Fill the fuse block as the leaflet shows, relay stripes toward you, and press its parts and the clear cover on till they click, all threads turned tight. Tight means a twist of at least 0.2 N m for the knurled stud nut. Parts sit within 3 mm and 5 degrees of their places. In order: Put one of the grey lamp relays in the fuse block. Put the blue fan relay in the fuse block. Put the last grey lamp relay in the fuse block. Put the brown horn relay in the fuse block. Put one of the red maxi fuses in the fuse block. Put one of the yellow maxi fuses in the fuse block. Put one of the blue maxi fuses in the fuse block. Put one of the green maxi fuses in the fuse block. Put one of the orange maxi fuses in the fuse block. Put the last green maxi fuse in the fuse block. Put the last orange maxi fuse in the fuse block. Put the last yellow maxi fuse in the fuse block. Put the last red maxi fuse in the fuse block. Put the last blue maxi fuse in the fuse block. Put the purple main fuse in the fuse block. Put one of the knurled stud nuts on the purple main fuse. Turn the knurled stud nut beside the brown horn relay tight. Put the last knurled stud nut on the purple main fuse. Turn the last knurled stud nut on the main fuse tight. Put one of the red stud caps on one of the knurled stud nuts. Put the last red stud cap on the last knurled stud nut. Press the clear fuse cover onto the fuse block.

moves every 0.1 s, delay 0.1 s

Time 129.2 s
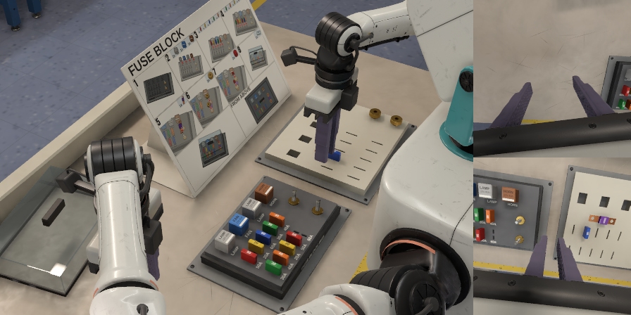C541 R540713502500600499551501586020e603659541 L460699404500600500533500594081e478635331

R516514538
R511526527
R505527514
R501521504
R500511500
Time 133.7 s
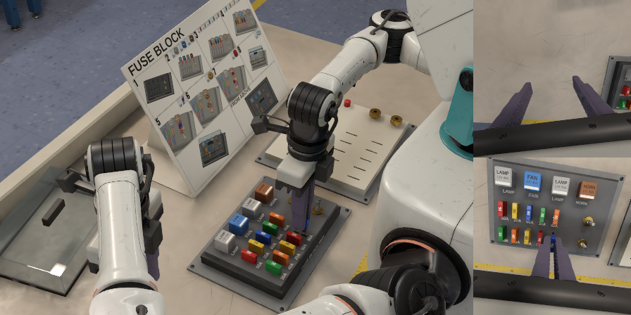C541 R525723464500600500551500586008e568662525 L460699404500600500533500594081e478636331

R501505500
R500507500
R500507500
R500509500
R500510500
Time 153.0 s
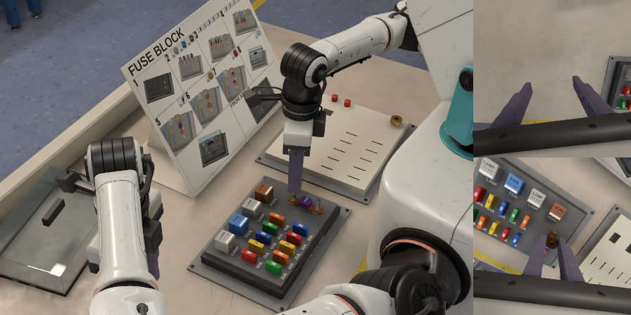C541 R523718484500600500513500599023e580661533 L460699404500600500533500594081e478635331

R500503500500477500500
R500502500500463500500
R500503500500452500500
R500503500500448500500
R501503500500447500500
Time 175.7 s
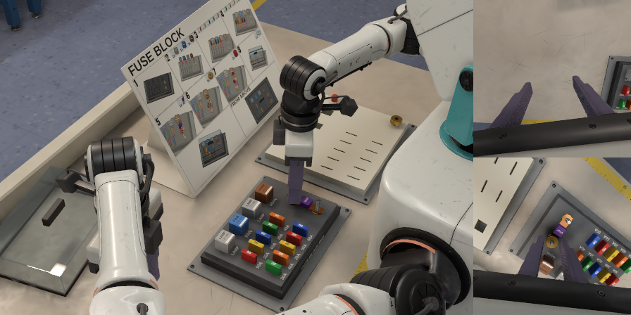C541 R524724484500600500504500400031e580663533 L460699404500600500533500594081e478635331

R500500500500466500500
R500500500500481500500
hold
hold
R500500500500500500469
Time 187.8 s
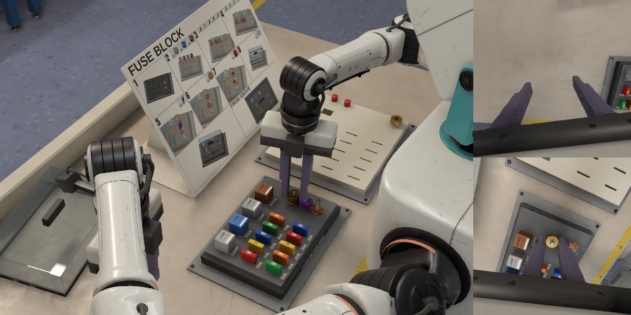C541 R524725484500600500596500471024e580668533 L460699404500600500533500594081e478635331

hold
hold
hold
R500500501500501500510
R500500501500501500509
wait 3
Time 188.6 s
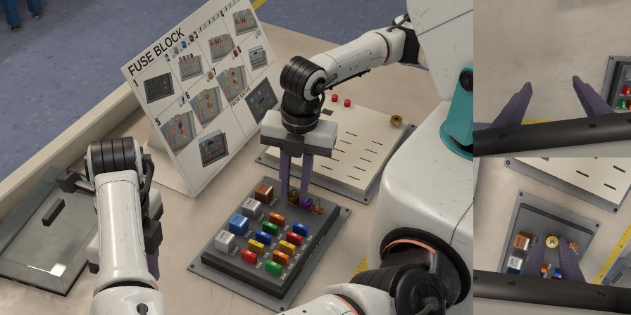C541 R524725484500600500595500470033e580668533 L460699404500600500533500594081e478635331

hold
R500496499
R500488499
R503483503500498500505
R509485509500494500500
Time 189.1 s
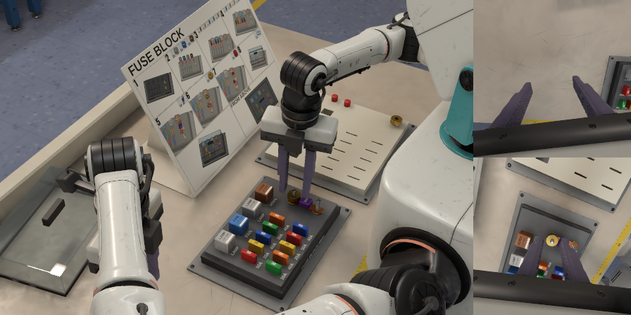C541 R524721484500600500595500470033e580667533 L460699404500600500533500594081e478635331

R514490515500490500500
R517496519500486500500
R519499520500483500500
R521500521500482499500
R521500523500482499500
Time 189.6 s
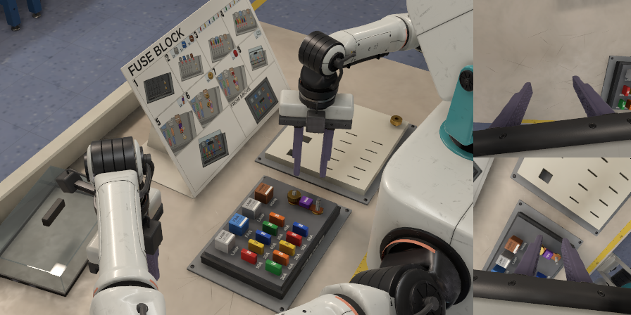C541 R534718495500600500600500497038e593665539 L460699404500600500533500594081e478635331

R521500523500483500500
R521500523500483500500
R522500522500482500500e532496505
R522501523501482500500e533495504
R521500523501483500500
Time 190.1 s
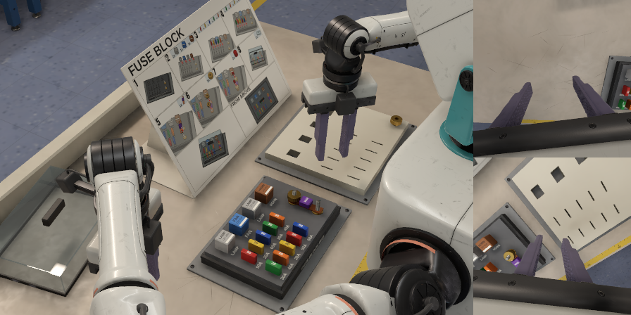C541 R544718506499600500596501527038e608664542 L460699404501600500533500594081e478635331

R521500523500483499500
R521500522500483499500
R521500522500483500500
R521500523500482500500
R521500523500482500500
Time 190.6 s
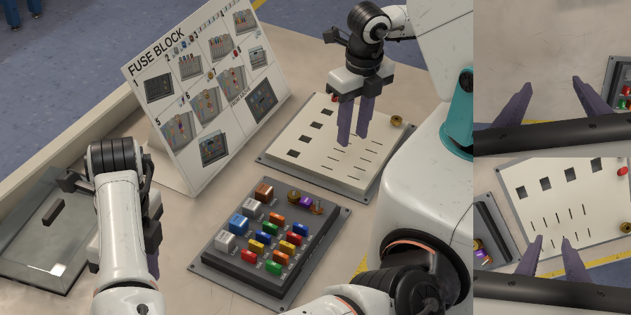C541 R556718519500600500582501557038e625662542 L460699404500600500533500594081e478635331

R521500523501483500500
R522500523501483499500
R522500523500482499500
R521500523500482500500
R521500522500483500500
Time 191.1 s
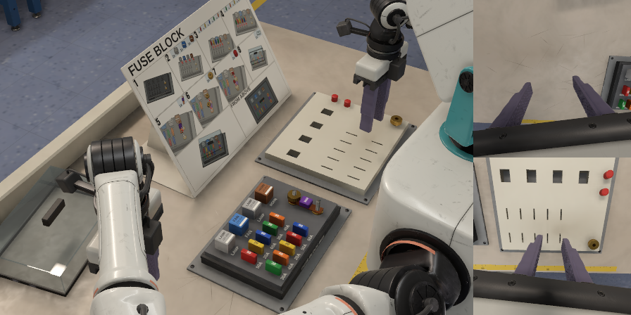C541 R568718531500600500559500581038e640661538 L460699404500600500533500594081e478635331

R521500522500483500500
R521500523501482500500
R520500522501482500500
R518500520500483500500
R516505517500485500500
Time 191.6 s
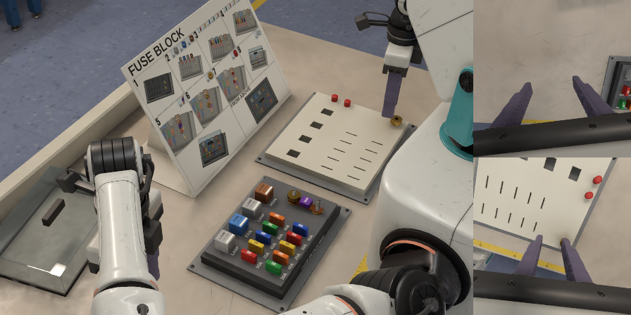C541 R579718543500600500529500596038e652659533 L460699404500600500533500594081e478635331

R515512515501488499500
R511517512501493499500
R505519506500497500500
R502515502
R501507500
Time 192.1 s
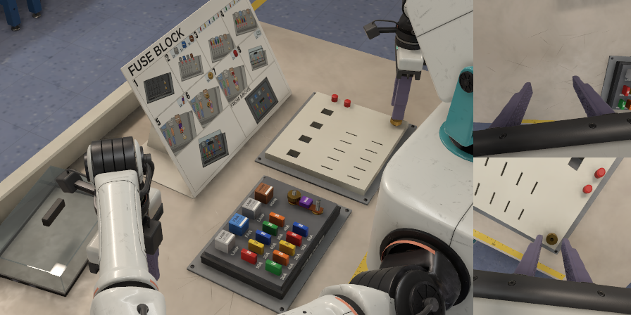C541 R585725549500600500514500599038e657658530 L460699404500600500533500594081e478635331

hold
R500500500
hold
R500502500
R500506499
R500509499
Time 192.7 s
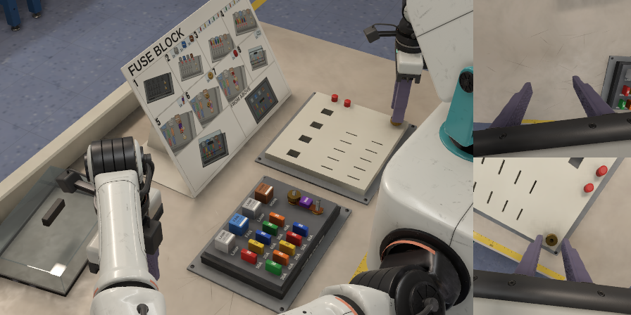C541 R585727549500600500514500599038e657658530 L460699404500600500533500594081e478635331

R500510500
R500508500
hold
hold
R500500500500500500462
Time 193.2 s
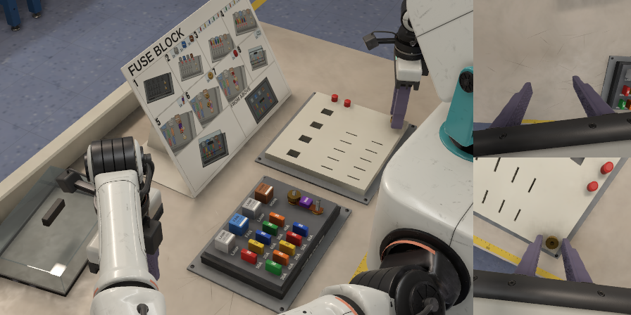C541 R585731549500600500514500599038e657659530 L460699404500600500533500594081e478635331

hold
hold
hold
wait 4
R499492499
R498483497
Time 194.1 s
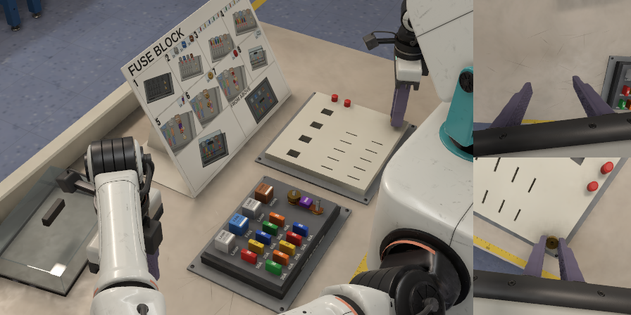C541 R585731549500600500514500599023e657659530 L460699404500600500533500594081e478635331

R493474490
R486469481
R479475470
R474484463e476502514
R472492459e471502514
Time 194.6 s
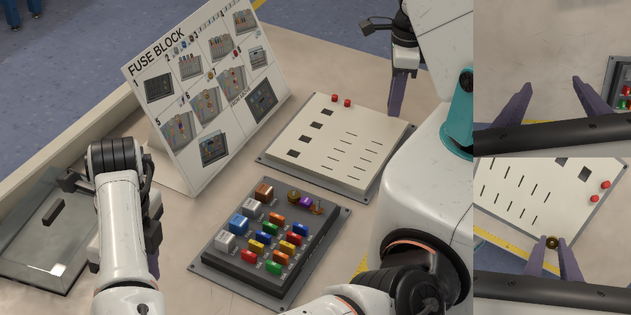C541 R579718541500600500514500599023e653659533 L460699404500600500533500594081e478635331

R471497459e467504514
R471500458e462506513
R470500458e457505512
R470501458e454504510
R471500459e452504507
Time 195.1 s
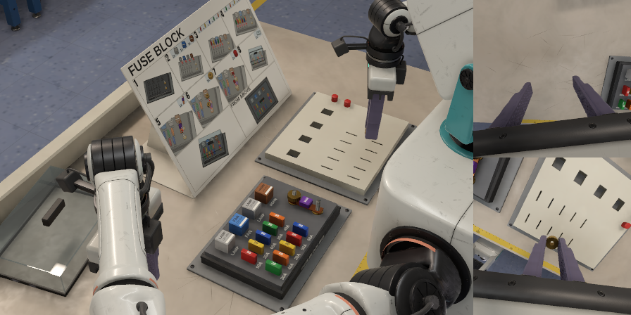C541 R563716518500600500514499599023e633661540 L460699404500600500533500594081e478634331

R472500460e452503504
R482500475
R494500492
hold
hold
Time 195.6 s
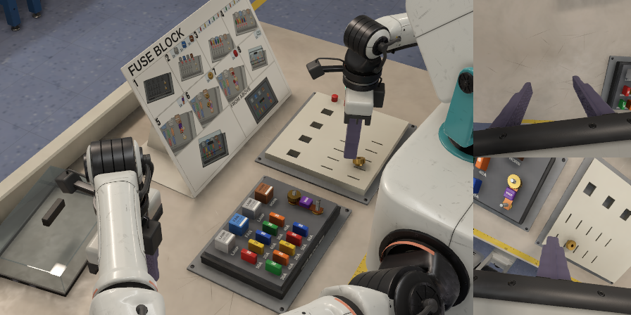C541 R552716503500600501514499599000e614662542 L460699404500600500533500594081e478635331

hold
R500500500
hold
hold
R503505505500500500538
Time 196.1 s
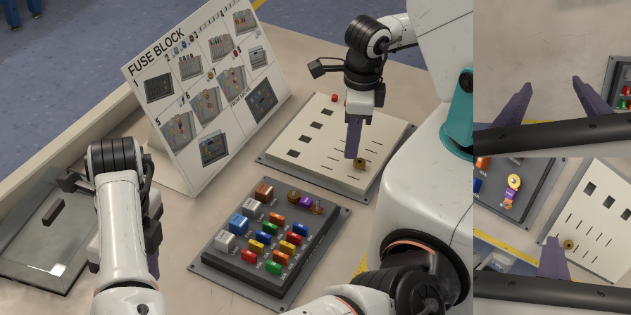C541 R552716503500600500514500599000e615662542 L460699404500600500533500594081e478635331

R507510511
R513516518
R515520522
R513518519
R509513513
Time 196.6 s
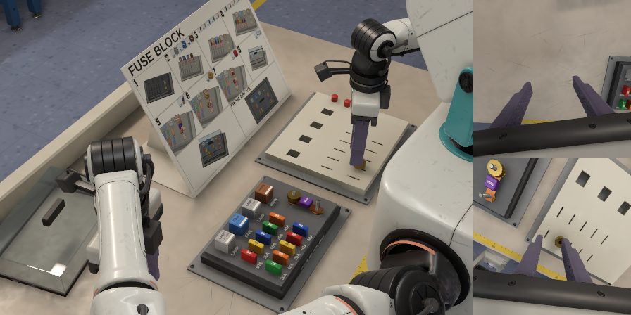C541 R557722510500600500514500599038e624664541 L460699404500600500533500594081e478635331

R505506507
hold
R500500500
hold
R500501500
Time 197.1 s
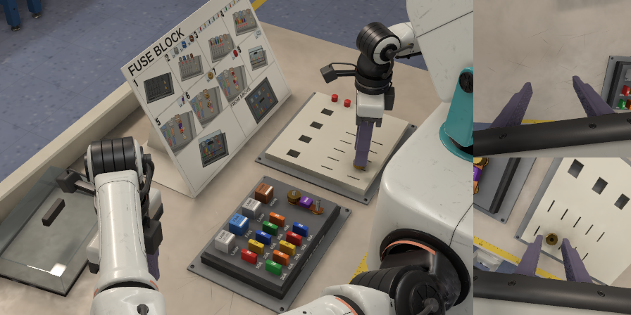C541 R559726513500600500514500599038e629665541 L460699404500600500533500594081e478635331

R500503500500498500500
R500507500500497500500
R500510499500497500500
R500511499500498500500
R500507500
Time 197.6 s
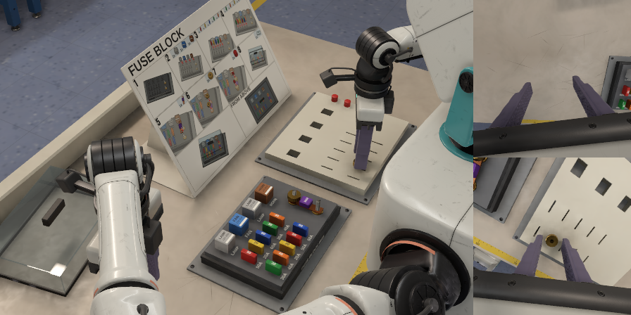C541 R559729513500600500511500599038e629666541 L460699404500600500533500594081e478635331

hold
R500500500
R500500500500500500462
hold
hold
hold
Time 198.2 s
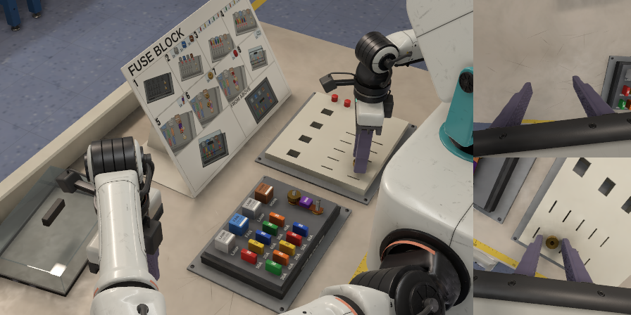C541 R559730513500600500510500599034e629666541 L460699404500600500533500594081e478635331

hold
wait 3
R499492499
R498483497
R492473489
R486469480
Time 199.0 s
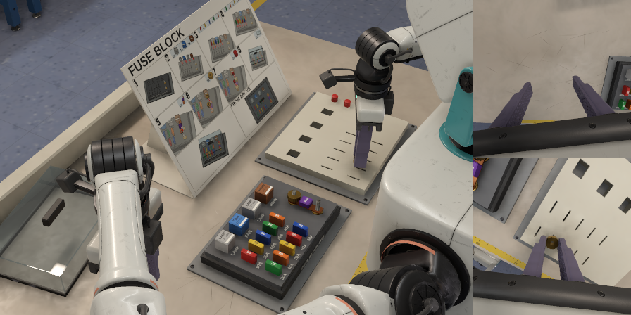C541 R559727513500600500510500599023e629665541 L460699404500600500533500594081e478635331

R479475470
R474485462e447494500
R471493459
R470497458
R471500459
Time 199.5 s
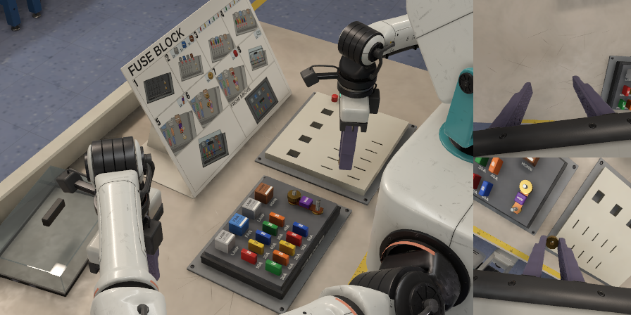C541 R547716496501600501510499599023e605663541 L460699404500600500533500594081e478635331

R474502462
R480503471
R487502482
R494501491
hold
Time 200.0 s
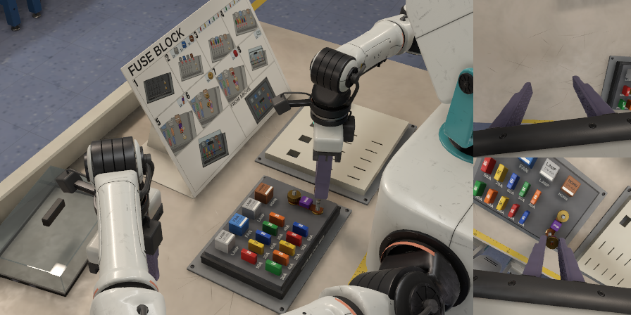C541 R535717479500600500510499599023e583663535 L460699404500600500533500594081e478635331

hold
R500500501
hold
hold
R500503500
R500506501
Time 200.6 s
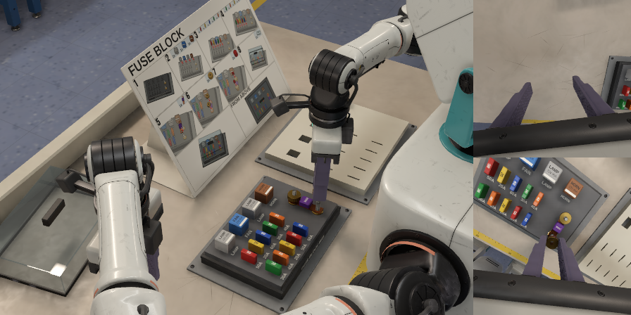C541 R534717478500600500510500599023e582663534 L460699404500600500533500594081e478635331

R500507501
R500506500500497500500
R500504499500486500500
R500503500500474500500
R500503500500460500500
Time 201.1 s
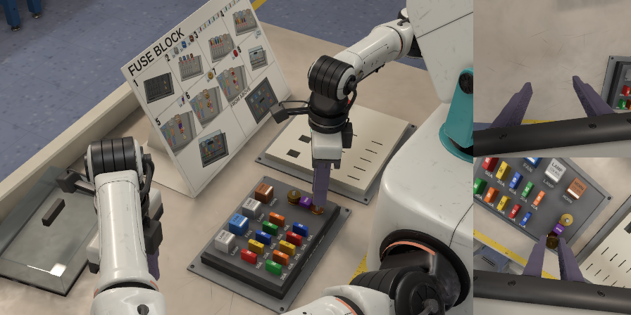C541 R534720478500600500501500600023e582665534 L460699404500600500533500594081e478635331

R500503500500450500500
R500503500500446500500
R500503500500445500500
R500503500499445500500
R500503500500445500500
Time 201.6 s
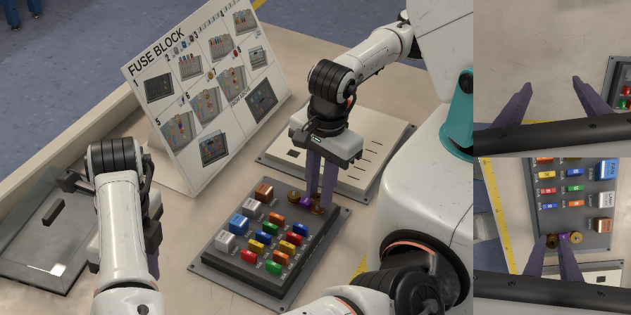C541 R534722478500600500422500562023e583666534 L460699404500600500533500594081e478635331

R500503500500445500500e500497500
R500503500500447500500
R500503500500455500500
R500503500500466500500
R500503500500481500500
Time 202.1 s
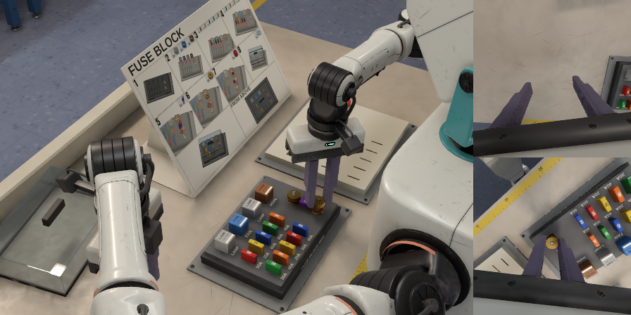C541 R534723478500600500405500470023e583666535 L460699404500600500533500594081e478635331

R500503500500496500500
R500502500500511500500
R500502500500525500500
R500502500500540500500
R500501500500550500500
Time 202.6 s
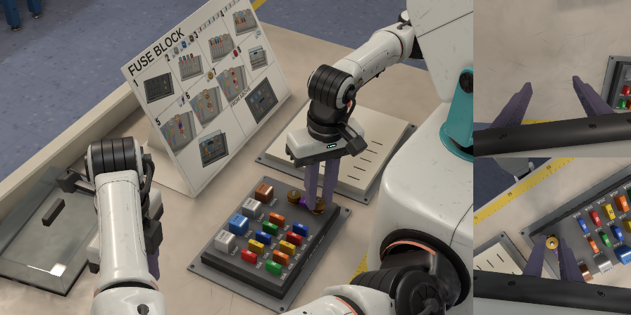C541 R535724478500600500404500471023e583666535 L460699404500600500533500594081e478635331

R500501500500555500500
R500501500500556500500
R500501500500556500500
R500501500500556500500
R500501500500556500500
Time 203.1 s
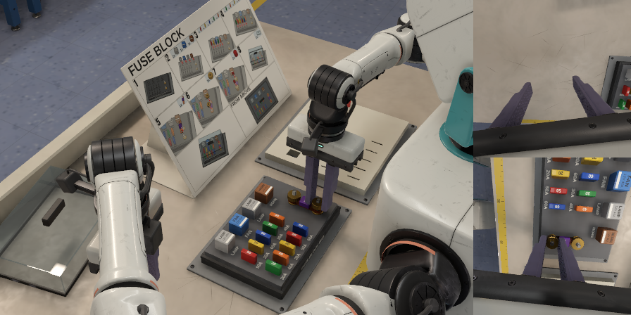C541 R535724478500600500423500564023e583668534 L460699404500600500533500594081e478635331

R500501500500556500500e500500500
R500501500500556500500
R500501500500556500500
R500501500500556500500
R500501500500556500500
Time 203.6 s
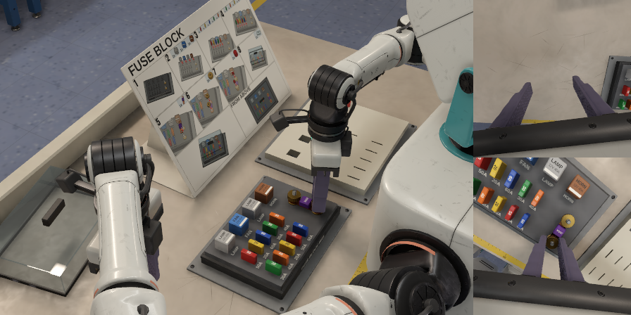C541 R535724478500600500517500599023e583669534 L460699404500600500533500594081e478635331

R500501500500556500500
R500500500500556500500
R500500500500556500500e500494501
R500500500500554500500e500486502
R500500500500544500500
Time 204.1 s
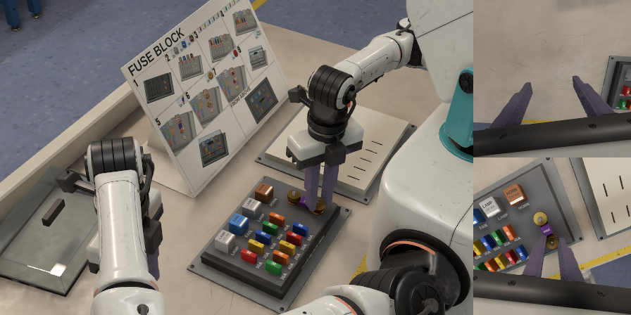C541 R535724478500600500594500534023e583669534 L460699404500600500533500594081e478635331

R500500500500532500500
R500500500500517500500
R500500500500506500500
hold
hold
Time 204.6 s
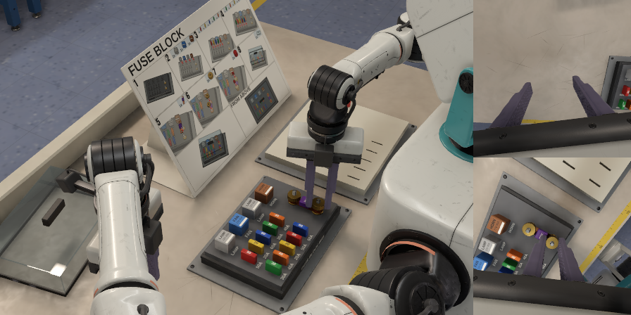C541 R535724478500600500599500484023e583667534 L460699404500600500533500594081e478635331

R500500500500500500510
R500500500500500500508
hold
hold
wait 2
R500500500500497500500
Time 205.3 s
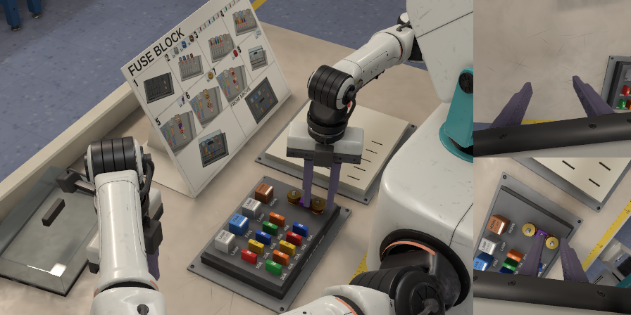C541 R535724478500600500599500484031e583667534 L460699404500600500533500594081e478635331

R500500500500486500500
R500500500500473500500
R500500500500460500500
R500500500500450500500
R500500500500446500500
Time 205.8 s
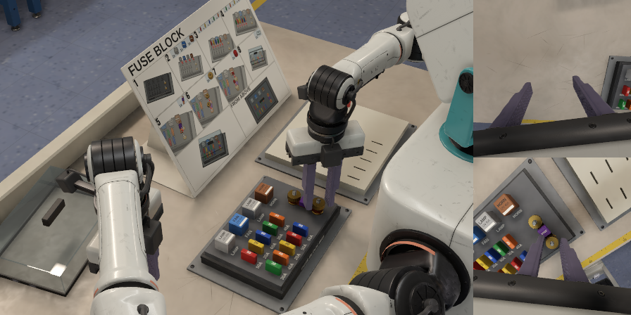C541 R535724478500600500595500532031e583667534 L460699404500600500533500594081e478635331

R500500500500445500500
R500500500500445500500
R499500500500445500500
R499500500500445500500
R500500500500445500500
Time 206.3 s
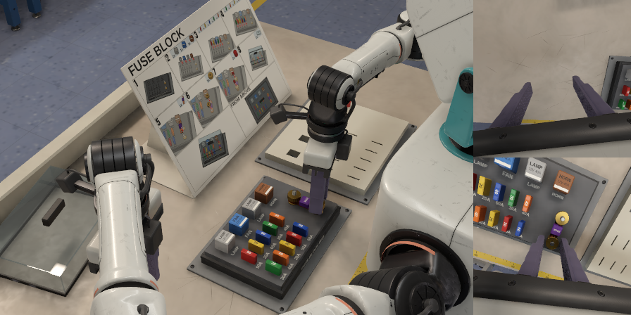C541 R534724478500600500521500598031e583666534 L460699404500600500533500594081e478635331

R500500500500445500500e502496502
R500500501500445500500
R500499500500445500500
R500500500500445500500
R500500500500444500500
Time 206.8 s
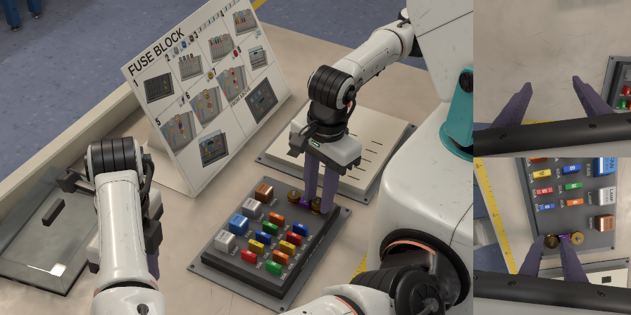C541 R534724478500600500426500567031e583665535 L460699404500600500533500594081e478635331

R500500500500444499500
R500500500500445499500
R500500500500445500500
R500500500500445500500
R500500500500445500500
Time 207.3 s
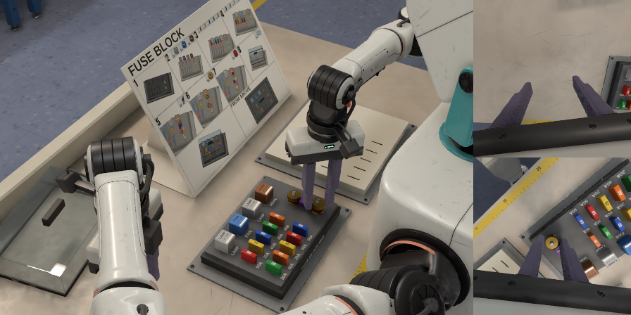C541 R534724478500600500405500469031e583664535 L460699404500600500533500594081e478635331

R500500500500445500500
R500499500500445500500e501496501
R500499500500445500500
R500500500500445500500
R500501500500445500500
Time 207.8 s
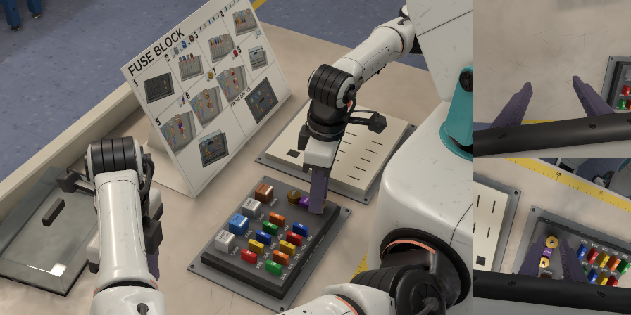C541 R534724478500600500479500402031e583663535 L460699404500600500533500594081e478635331

R500500500500447500500
R500500500500455500500
R500500500500466500500
R500500500500481500500
hold
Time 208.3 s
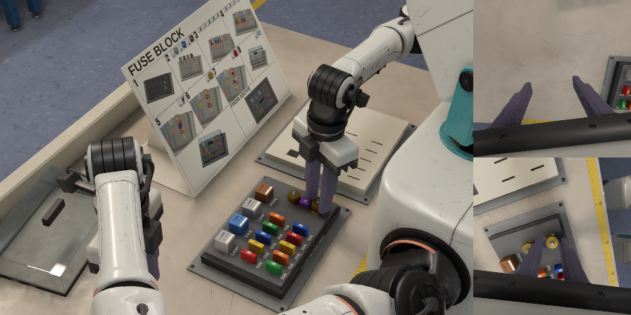C541 R534724478500600500557500418031e583663535 L460699404500600500533500594081e478635331

R500500500501499500500
R500500500501500500469
hold
hold
hold
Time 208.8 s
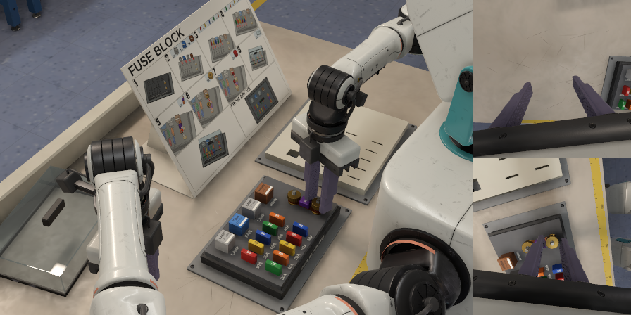C541 R534724478500600500559500419030e583663535 L460699404500600500533500594081e478635331

hold
hold
R500500501500502500500
R500500501500513500500
R500500501500527500500
R500500500500541500500
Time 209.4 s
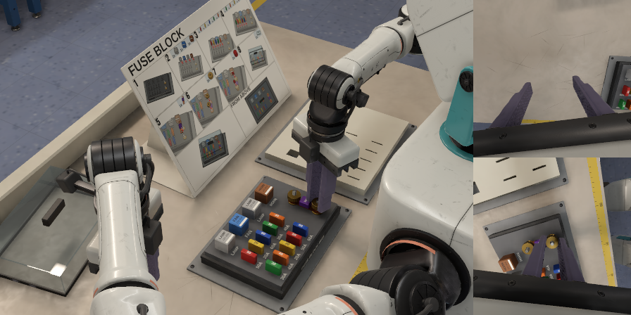C541 R534724478500600500552500415023e583663535 L460699404500600500533500594081e478635331

R500500500500551500500e500499500
R500500500500554500500
R500500500500555500500
R500500500500555500500
R500500500500555500500
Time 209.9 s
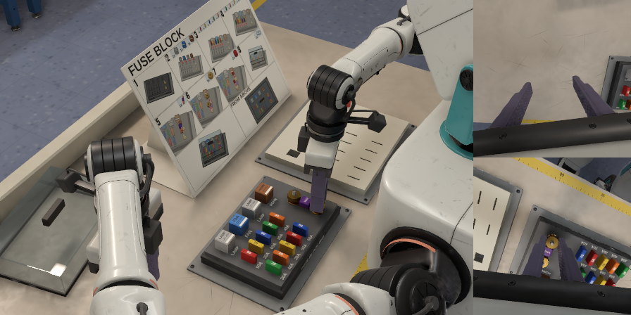C541 R534724478500600500464500407023e583664535 L460699404500600500533500594081e478635331

R500500500500555500500e501500501
R500500500500555500500
R500500500500555500500
R500500500500555500500
R500500500500555500500
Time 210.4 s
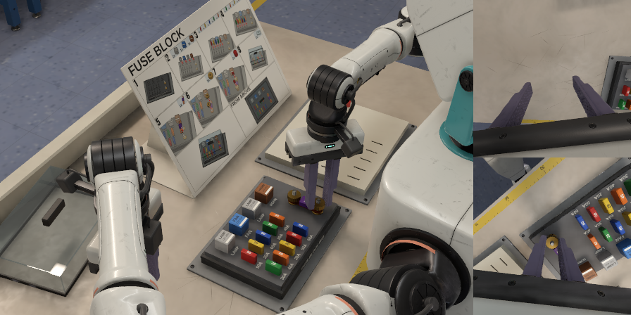C541 R535724478500600500401500484023e583664535 L460699404500600500533500594081e478635331

R500500500500556500500
R499500500500556500500e501498501
R499500500500555500500
R499500500500555500500
R499500500500555500500
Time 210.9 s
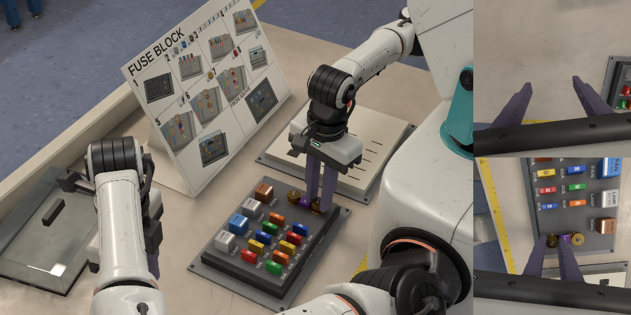C541 R535724478500600500437500578023e583665535 L460699404500600500533500594081e478635331

R499500500501555500500
R499500500501555500500
R499500500500555500500
R499500500500555500500
R499500500500556500500
